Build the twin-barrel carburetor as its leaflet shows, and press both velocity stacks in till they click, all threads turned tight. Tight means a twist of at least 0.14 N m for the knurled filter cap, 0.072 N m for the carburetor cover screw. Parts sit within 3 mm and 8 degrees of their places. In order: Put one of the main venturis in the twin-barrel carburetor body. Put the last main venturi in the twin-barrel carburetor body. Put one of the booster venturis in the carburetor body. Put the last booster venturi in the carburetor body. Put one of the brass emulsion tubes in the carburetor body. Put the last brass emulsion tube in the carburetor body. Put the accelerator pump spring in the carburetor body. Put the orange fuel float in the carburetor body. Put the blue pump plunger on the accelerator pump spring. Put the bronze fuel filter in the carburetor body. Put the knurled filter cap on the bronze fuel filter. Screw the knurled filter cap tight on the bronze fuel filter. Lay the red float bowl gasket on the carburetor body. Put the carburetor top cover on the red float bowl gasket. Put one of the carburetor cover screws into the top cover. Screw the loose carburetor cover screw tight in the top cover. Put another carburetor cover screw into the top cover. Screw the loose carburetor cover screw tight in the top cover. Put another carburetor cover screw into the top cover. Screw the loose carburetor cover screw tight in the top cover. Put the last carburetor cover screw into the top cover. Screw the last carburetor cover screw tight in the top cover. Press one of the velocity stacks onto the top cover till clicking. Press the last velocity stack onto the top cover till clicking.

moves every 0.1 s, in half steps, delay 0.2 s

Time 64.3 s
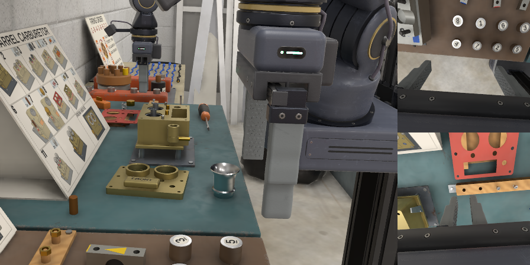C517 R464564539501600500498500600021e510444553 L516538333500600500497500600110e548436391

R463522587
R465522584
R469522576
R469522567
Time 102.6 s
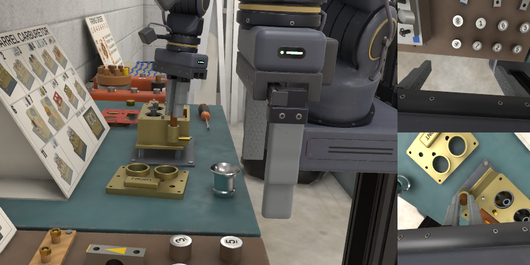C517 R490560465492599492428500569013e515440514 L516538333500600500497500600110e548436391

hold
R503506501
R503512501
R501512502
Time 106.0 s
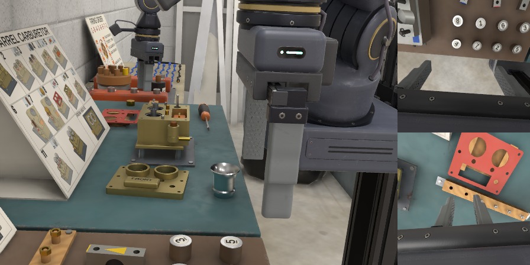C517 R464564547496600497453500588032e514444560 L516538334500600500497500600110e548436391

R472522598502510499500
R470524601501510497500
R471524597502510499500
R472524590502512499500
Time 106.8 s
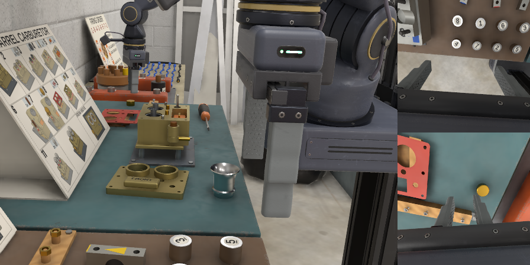C517 R451575586499600499468501595032e506461575 L516538334500600500497500600110e548436391

R493512529502506499500
R498504512
hold
hold
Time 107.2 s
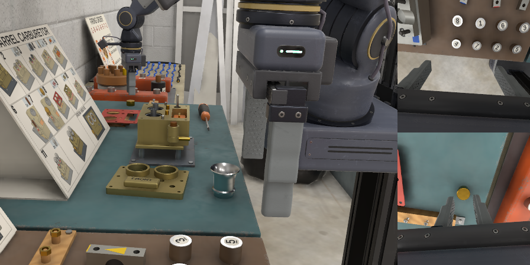C517 R449578593501600500472500596032e504465577 L516538334500600500497500600110e548436391

hold
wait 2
R501498497
hold
hold
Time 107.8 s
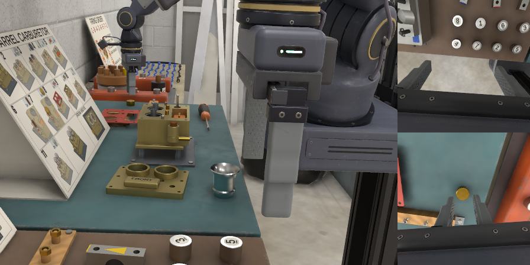C517 R449578593500600500472500596032e504465577 L516538334500600500497500600110e548436391

hold
R502516499501500502509
R501534497
R502536499
R501526502
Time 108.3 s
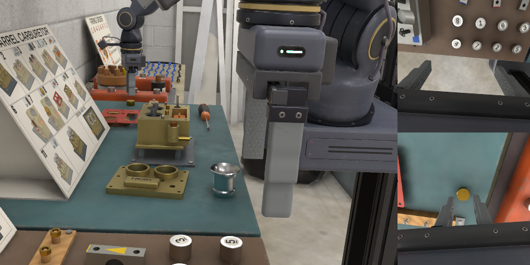C517 R449580593500600500472500596032e502467577 L516538334500600500497500600110e548436391

R501514502
hold
R502498499
hold
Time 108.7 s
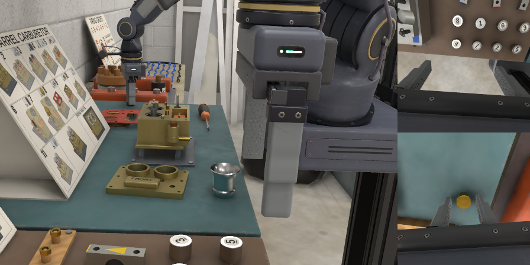C517 R449585593500600500472500596041e501470578 L516538334500600500497500600110e548436391

hold
hold
R503498501500500500492
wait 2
R502500499
R502500499498500501492
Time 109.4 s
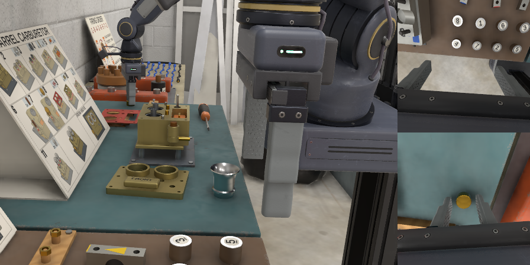C517 R449585593500600500472500596032e501469578 L516538334500600500497500600110e548436391

hold
R500498500500500500492
hold
hold
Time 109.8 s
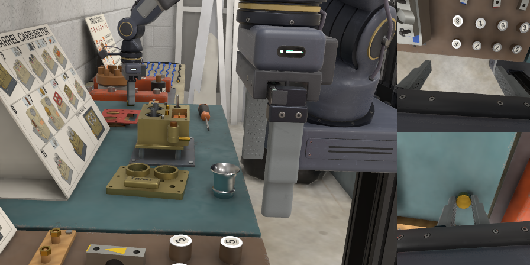C517 R449585592500600500472500596025e501470578 L516538334500600500497500600110e548436391

R503500501
R503494497500496500500
R507484491500488500500
R508478482500478500500
R510478472500468500500
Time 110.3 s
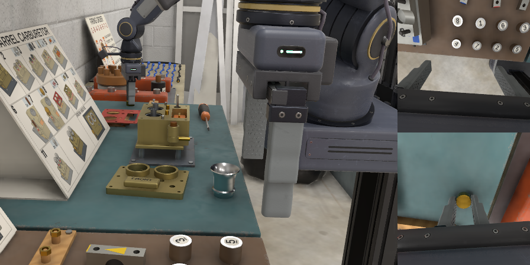C517 R449584592500600500469500595025e502468578 L516538334500600500497500600110e548436391

R514480462500464500500
R517480452500462500500
R519478442500462500500
R522476439500462500500
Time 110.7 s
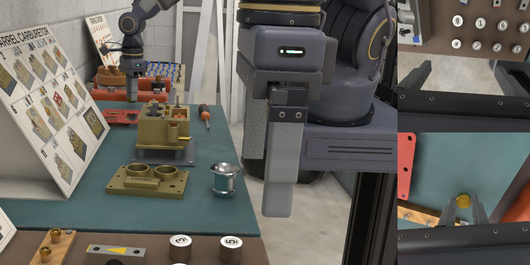C517 R451580585500600500447500585025e505463576 L516538334500600500497500600110e548436391

R525472429499462498500
R525472425499464498500
R528472421500464500500
R528472417500462500500
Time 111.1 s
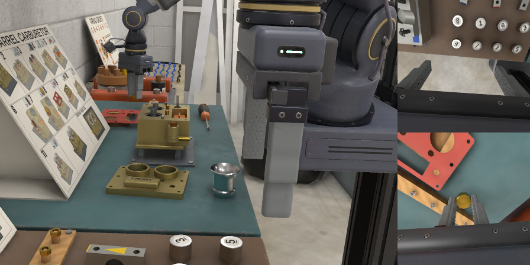C517 R456575570500600500425500566025e508456571 L516538334500600500497500600110e548436391

R530470412498462501500
R533470406497462499500
R534470404499462498500
R533470402500464500500
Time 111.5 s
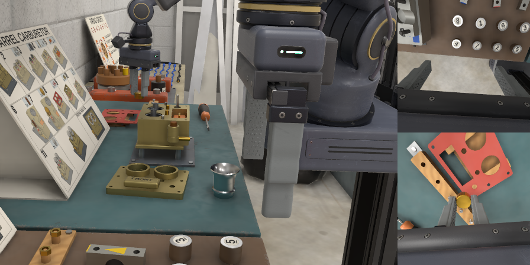C517 R462569551500600500409500542025e511449565 L516538334500600500497500600110e548436391

R534470404500464500500
R534472404500462500500
R533474402500462500500
R534474404499464498500e493494473
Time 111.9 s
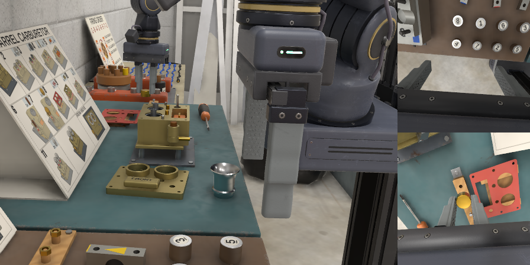C517 R469562529500600500401500514025e512444556 L516538334500600500497500600110e548436391

R533476402497462499500
R532478404498462501500
R531480409500464500500
R530482412500462500500
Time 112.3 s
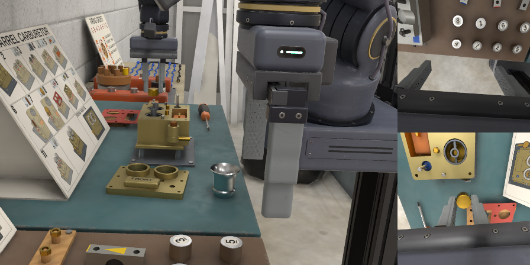C517 R476557507500600500401500485025e511442549 L516538334500600500497500600110e548436391

R529484419499462498500
R528486421499462498500
R525490429498464501500
R524494432498462501500
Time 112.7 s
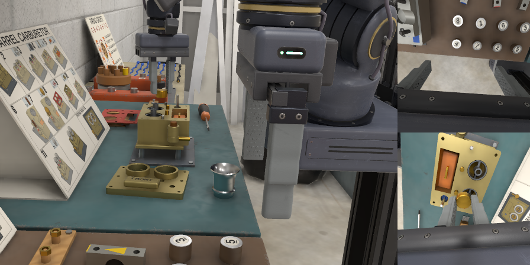C517 R483553488501600500410501457025e507443540 L516538333500600500497500600110e548436391

R522498439500462500500
R519502447500462500500
R517506456498464501500
R515510463498466501500
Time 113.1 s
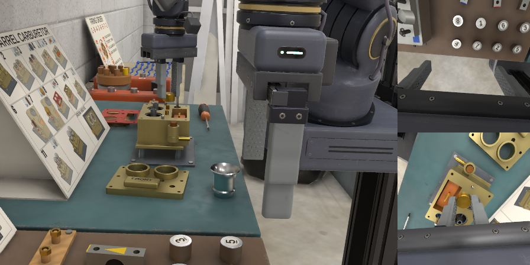C517 R487552473501600501426501433025e504446531 L516538333500600500497500600110e548436391

R512516471498472501500
R506524484
R504522494500476500500
R503512501500438500500
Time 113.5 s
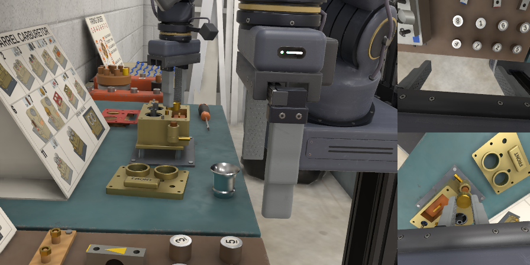C517 R490556465500600500443500418025e500450526 L516538333500600500497500600110e548436391

R503504503500414500500
R503500503500404500500
R501500502500404500500
R501502502500406500500
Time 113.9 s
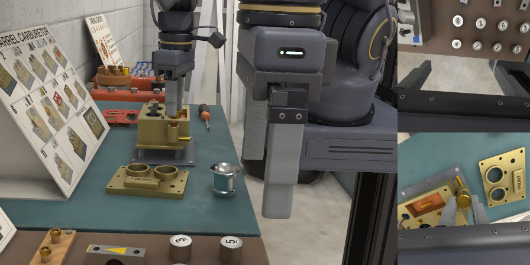C517 R490558465500600500489500401025e496454528 L516538334500600500497500600110e548436391

R501502502500406500500
R503502501500404500500
R503500501498426501500
R503498501499466498500
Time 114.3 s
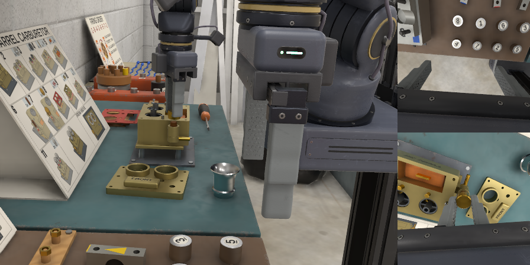C517 R490559465500600501558501419025e492460531 L516538333500600500497500600110e548436391

R501498502
R501498502500500500500
hold
R501502502
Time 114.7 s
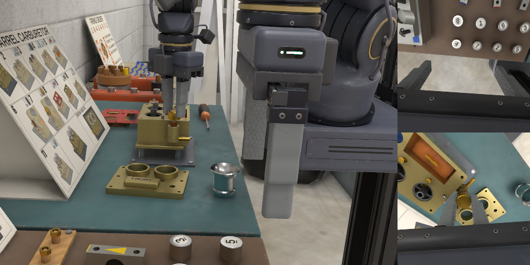C517 R490559465501600501576500435025e491461532 L516538333500600500497500600110e548436391

R501508502
R501508502
R503506501
R503506503
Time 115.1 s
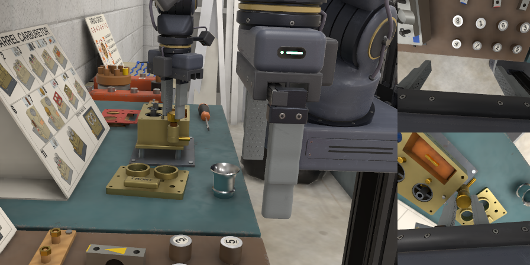C517 R490560465501600501576500435025e490462532 L516538333500600500497500600110e548436391

R502506504
R501504502
hold
hold
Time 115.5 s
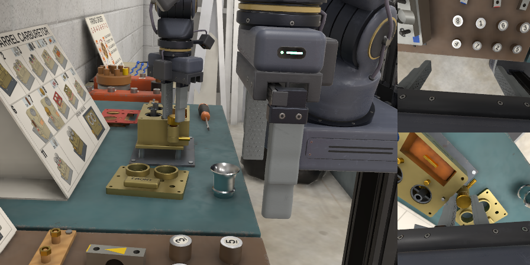C517 R490562465501600501576500435025e490462531 L516538333500600500497500600110e548436391

hold
hold
hold
R502498504
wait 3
R503500503499498503500
hold
R503502503500500500500
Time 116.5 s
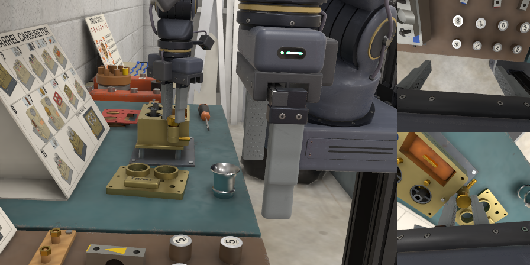C517 R490562465500600500576500435025e490462532 L516538333500600500497500600110e548436391

hold
hold
R503502503500546500500
R503502503500592500500e512486486
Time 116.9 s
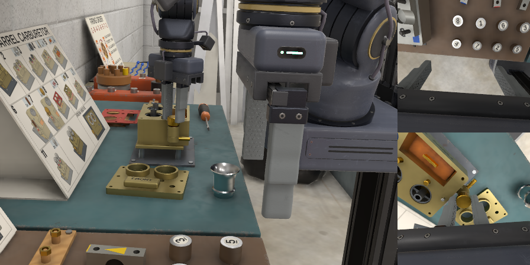C517 R490562465500600500576500436025e490462532 L516538333500600500497500600110e548436391

R503502503500608500500
R503502503499608498500
R503502503499608498500
R503502503500608500500
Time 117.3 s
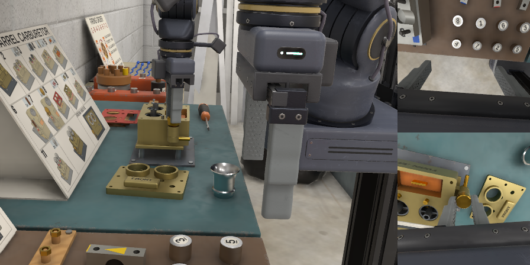C517 R490562465500600500512500401025e494457529 L516538333500600500497500600110e548436391

R503502503500608500500
R505502502500608500500
R504502500500610500500
R503502501499610498500
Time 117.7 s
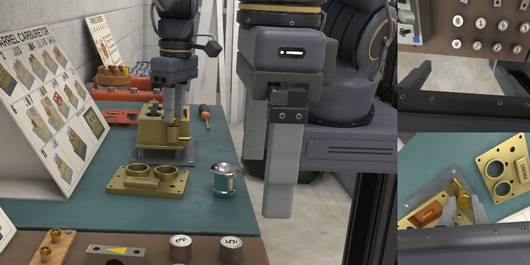C517 R490562465500600500436500423025e499452524 L516538333500600500497500600110e548436391

R503502501499608498500
R503502501500610500500
R503502501500610500500
R503502501500608500500
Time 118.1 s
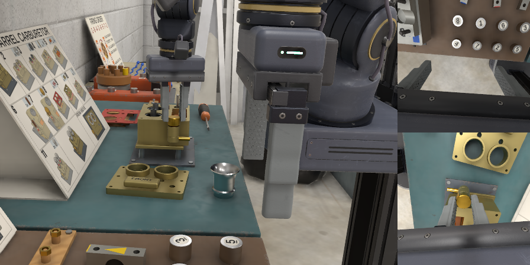C517 R490562465500600500400500496025e505447518 L516538333500600500497500600110e548436391

R503502501500608500500
R503502501500608500500
R501502502500610500500
R501502502500610500500
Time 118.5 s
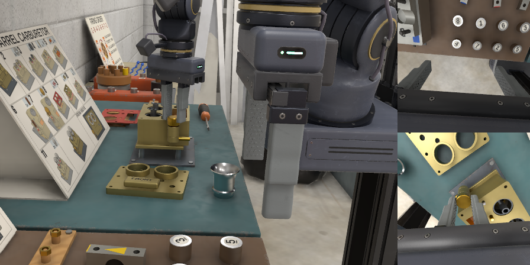C517 R490562465500600500428500570025e511443511 L516538333500600500497500600110e548436391

R501502502500608500500
R501502502500610500500
R501502502501610502500
R501502502501608502500
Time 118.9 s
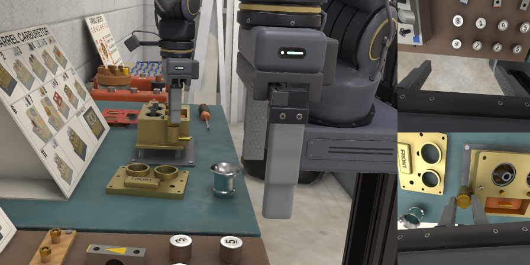C517 R490562465501600500504500600025e518441504 L516538333500600500497500600110e548436391

R501502502500608500500
R501502502500608500500
R502502504501610502500
R502502504501610502500
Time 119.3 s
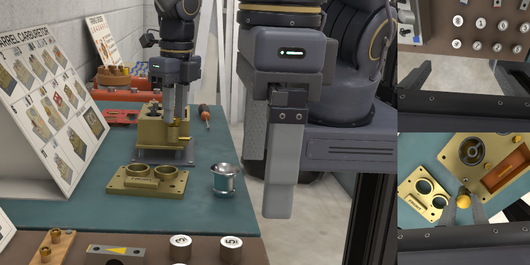C517 R490562465500600500575500566025e525441496 L516538333500600500497500600110e548436391

R502502504500608500500e527506465
R502502504500610500500
R502502504500610500500
R502502504500610500500
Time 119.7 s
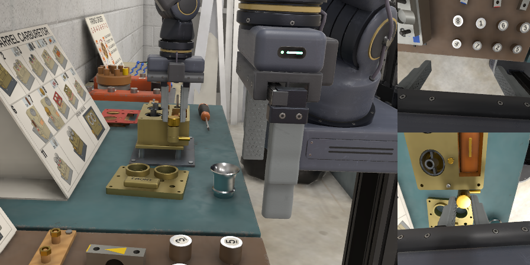C517 R490562465500600500599500489025e532442489 L516538333500600500497500600110e548436391

R502502504502608499500
R504502505502602499500e544526449
R503502503500566500500
hold
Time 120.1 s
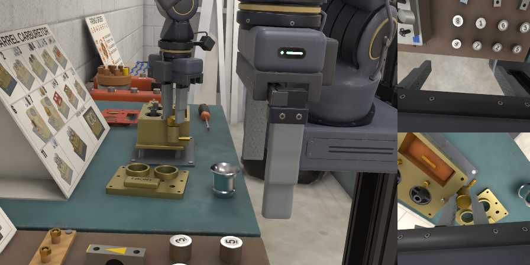C517 R490562465500600500561500420025e540445480 L516538333500600500497500600110e548436391

hold
hold
R503502503500500500510
R503502503500500500508
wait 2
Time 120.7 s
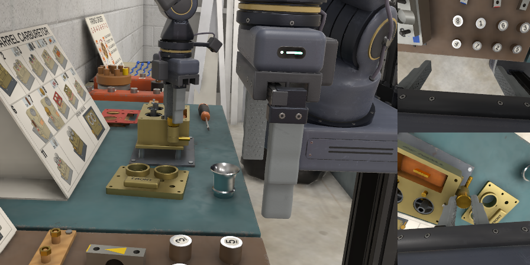C517 R490562465500600500553500415025e541446479 L516538333500600500497500600110e548436391

hold
R503496501e511506489
R503496501500494500500e515508485
R501496502500456500500e502500499
